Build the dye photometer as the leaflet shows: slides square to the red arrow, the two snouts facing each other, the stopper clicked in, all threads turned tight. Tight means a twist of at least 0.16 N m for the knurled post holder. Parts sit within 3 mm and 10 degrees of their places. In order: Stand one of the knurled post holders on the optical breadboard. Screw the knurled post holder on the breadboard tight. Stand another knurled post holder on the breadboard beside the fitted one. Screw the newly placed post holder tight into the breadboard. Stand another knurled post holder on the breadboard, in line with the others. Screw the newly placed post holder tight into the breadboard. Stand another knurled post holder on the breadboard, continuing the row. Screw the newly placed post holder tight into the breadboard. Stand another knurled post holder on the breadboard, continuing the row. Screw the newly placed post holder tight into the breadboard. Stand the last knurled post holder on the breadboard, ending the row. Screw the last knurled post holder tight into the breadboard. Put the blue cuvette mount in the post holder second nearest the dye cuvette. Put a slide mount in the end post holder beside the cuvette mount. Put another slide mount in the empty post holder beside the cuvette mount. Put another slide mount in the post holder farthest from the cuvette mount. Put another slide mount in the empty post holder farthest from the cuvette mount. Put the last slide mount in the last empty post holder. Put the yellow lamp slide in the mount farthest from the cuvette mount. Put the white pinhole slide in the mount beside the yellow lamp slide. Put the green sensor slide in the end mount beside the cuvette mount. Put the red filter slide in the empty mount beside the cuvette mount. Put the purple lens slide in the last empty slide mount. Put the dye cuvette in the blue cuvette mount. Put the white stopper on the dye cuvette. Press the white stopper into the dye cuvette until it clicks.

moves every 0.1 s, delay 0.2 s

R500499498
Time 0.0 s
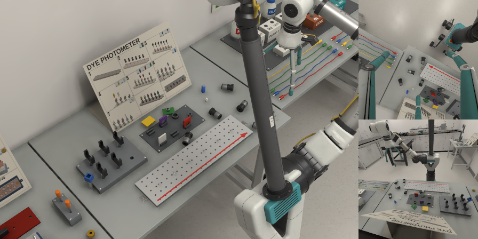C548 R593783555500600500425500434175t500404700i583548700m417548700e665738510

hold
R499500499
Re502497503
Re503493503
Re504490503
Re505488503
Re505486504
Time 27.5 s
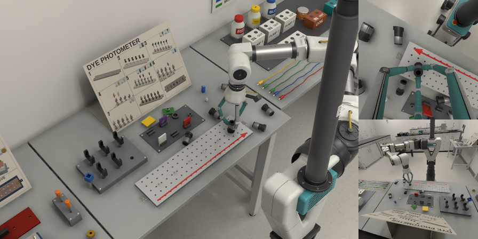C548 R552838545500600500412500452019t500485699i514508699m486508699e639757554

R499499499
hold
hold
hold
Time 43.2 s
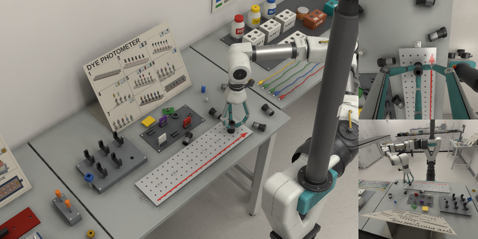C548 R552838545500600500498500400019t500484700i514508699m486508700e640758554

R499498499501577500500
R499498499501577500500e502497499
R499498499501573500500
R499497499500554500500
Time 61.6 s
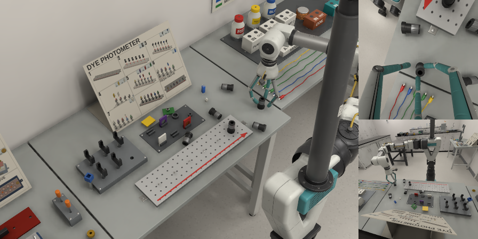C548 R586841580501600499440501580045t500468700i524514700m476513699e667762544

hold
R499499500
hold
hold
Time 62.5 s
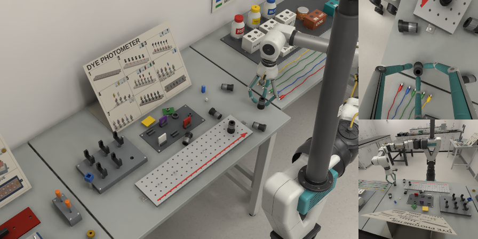C548 R585842580500600500440500580036t500476700i520511700m479512699e667762544

Rt500505500i495497500m504498500
Rt500505500i495497500m504498500
Rt500505500i495497500m504498500
Rt500506500i499499500m504498501
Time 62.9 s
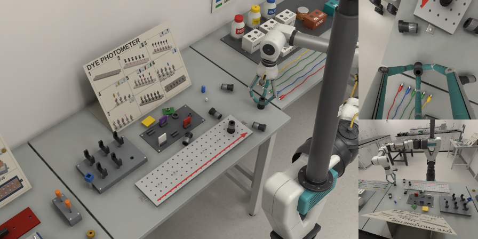C548 R585842580500600500440500580023t500482700i515509700m483510699e667762544

Rt500503499i496498498m502498499
Rt500508497i489494495m509494496
R499499499t500510496i485491494m513492494
R499496498i487492495
R499482497
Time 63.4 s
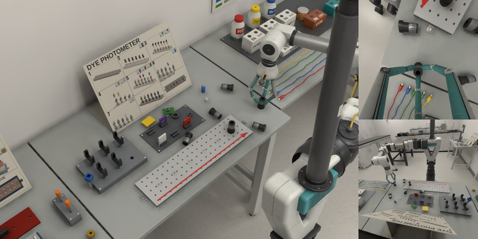C548 R585842580500600500440500580020t500485699i513508699m484509699e667762544

R496468494500498500500
R483462482500491500500
R469466468500484500500e485490508
R457474457500479500500e476489512
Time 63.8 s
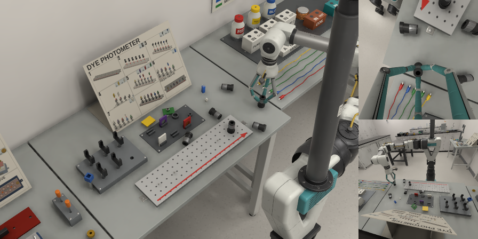C548 R585836580500600500439500579019t500485699i513507699m485509699e666761544

R452479451500476500500e470489514
R451481449500475500500e465490515
R450482448500474500500e461490515
R450482448500474500500i487494496e459489514
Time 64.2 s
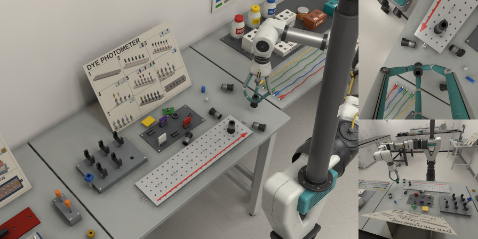C548 R572828567500600500423500564019t500485699i513507699m485509699e657757549

R450482448500474500500
R450483447499475500500
R450484448499475500500
R452489450499476500500e450493509
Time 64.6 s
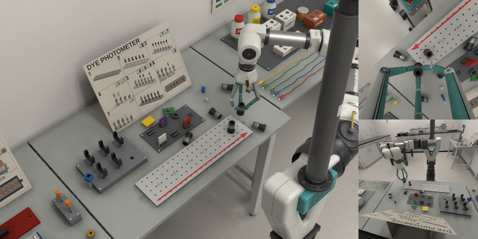C548 R556823551500600501408500540019t500485699i513508699m485509699e643753553

R456497454500478501500e452494506
R468512465500483501500
R480527478
R491538489500495500500
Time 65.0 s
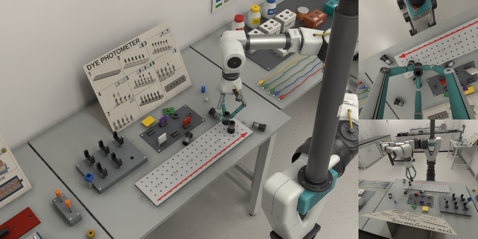C548 R542820536500600500401500515019t500485699i512508699m485509699e626751556

R497540495
R499530498
R500517498
Rt500508497m514493495
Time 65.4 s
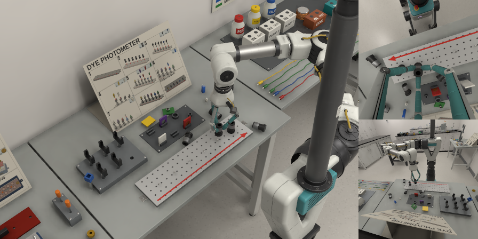C548 R538832532500600500400500508019t500485699i512508699m485509699e623756556

hold
R500499499
hold
hold
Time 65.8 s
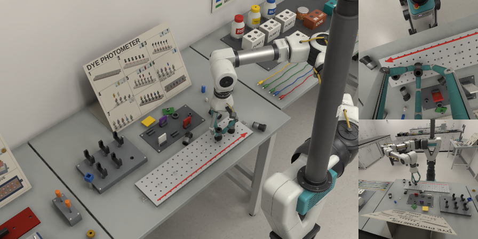C548 R538835532500600500400500508019t500485699i513508700m485509699e623757556

hold
R500500497501496502500
R500502496501493503500
R500504496501493503500
R500504497501495502500
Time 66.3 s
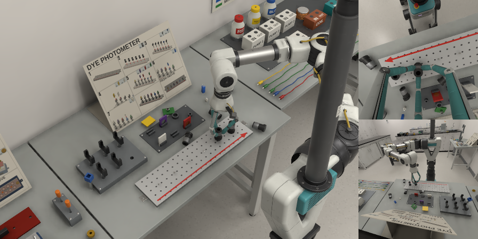C548 R538835532499600500400499505019t500485699i513508700m485509699e624757556

R500504498
R500504498
R500504498
R500504499
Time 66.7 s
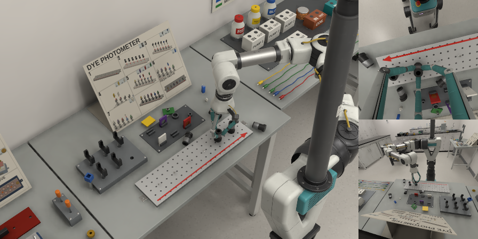C548 R538837532497600501400497501019t500485699i513508700m485509699e625758556

R500503499
hold
hold
R499500498500522500500e500498500
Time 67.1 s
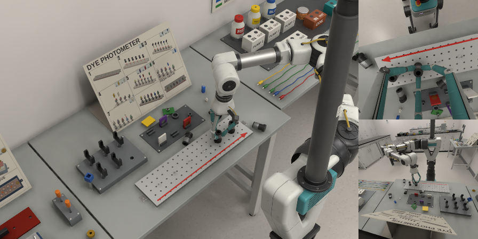C548 R538838532497600501400497501019t500485699i513508700m485509699e625758556

R499500499500544499500i486493495m515492494
R498500499499562499500t500510497i484492494m517491493
R498500499499569499500t500511497i482492494m518489493
R499500500499571499500t500512497i481492493m518489493e497499500
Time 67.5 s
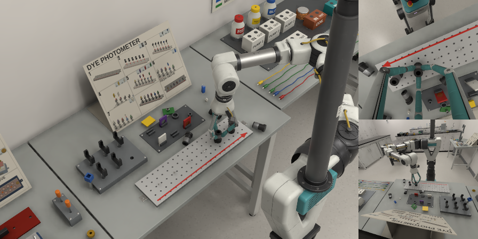C548 R538838532498600502406497535019t500485699i513507699m486510699e624758556

R499499500499572499500
R500499500499573499500i480493493
R500500500499573500500t500512496m517488493
R500500500499573500500e503499500
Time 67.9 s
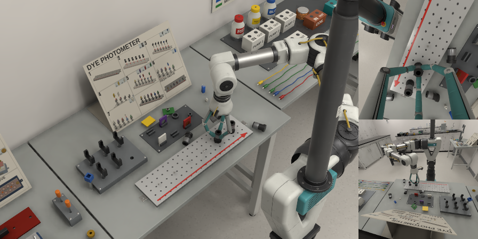C548 R537838532500600501457499590018t500486699i513507700m486510699e622757556

R501500500500572500500
R501499499500572500500
R501500499500572500500
R501500499500572500500e503500500
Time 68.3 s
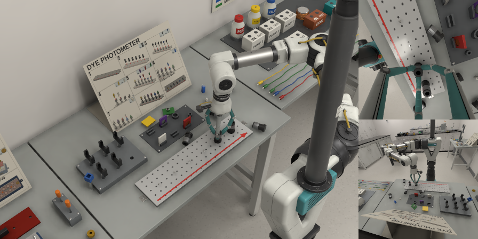C548 R537838532500600500534500594018t500486699i513507700m486510699e622757556

R501500498500573499500
R501499498500573499500i480494493m517487493
R501499498500572499500e502499500
R501499498500572499500
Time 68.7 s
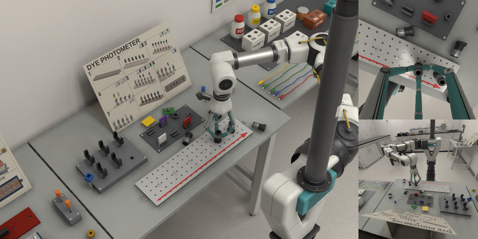C548 R537838532500600500590500543018t500486699i513507700m486510699e622757556

R501499497500572499500
R501499497500572499500e502499500
R500499497500572500500
R500499497501572500500
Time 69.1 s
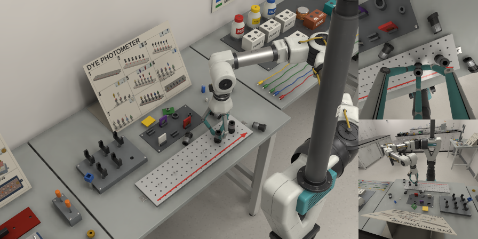C548 R537838533500600500594500467018t500485699i513507699m486509699e622756556

R500499497501572500500e502498500
R500499497500572500500
R499499497500572500500i479495493m517488493
R499499497500573500500e502499500
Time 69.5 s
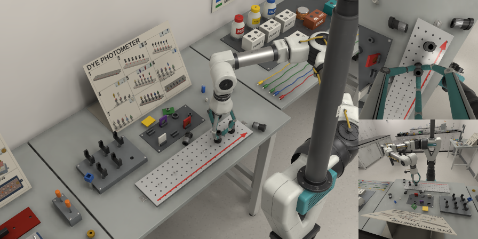C548 R538838532500600500543500410018t500485699i513507699m486509699e623756556

R499499497500573500500
R498499497500572500500e500495499
R498499498500572500500
R498499498500572500500
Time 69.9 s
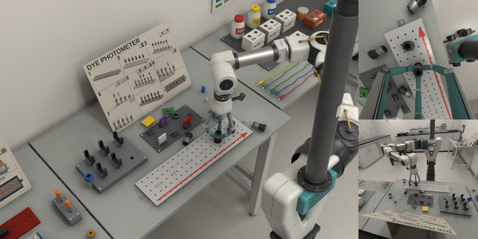C548 R538838532500600500467500406018t500485699i513508699m485509699e622755556

R498499498500569500500
R498499499500551500500
hold
hold
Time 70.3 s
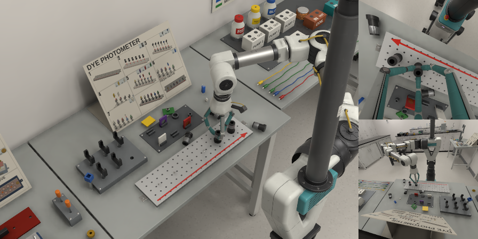C548 R538838532500600500412500452018t500485699i513508699m485509699e622754556

hold
hold
hold
Rt500509497i485495495m513491495
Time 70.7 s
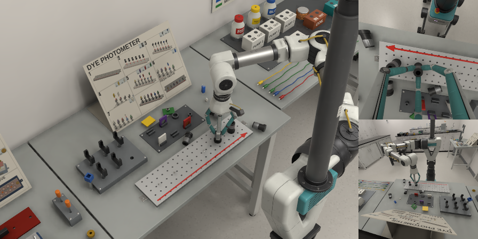C548 R538838532500600500408500462019t500485699i513508699m485509699e622754556

R499499499500498500500t500503499i495498498m505497498
R499499499500495500500t500499500i500501500m499500500
R499499499500489500500t500499500i501501500m499501500
R499499499500471501500t500499500i501501500m499501500
R499499499500451501500t500498500i502501500m498501500e503500500
R499499499500435501500t500495500i506504500m495503500
